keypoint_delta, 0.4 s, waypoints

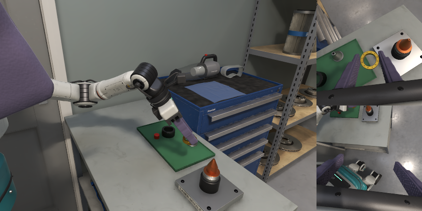R -81 -1 115, 12 91 41, 50 30 -81, 128. L 120 390 592, 59 80 10, 16 0 -99, 47. Base. Camera 533, 2 43 90, 100 -4 0

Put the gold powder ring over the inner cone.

R500500500500500499500500500 L515480424492500488512500469 B500500500
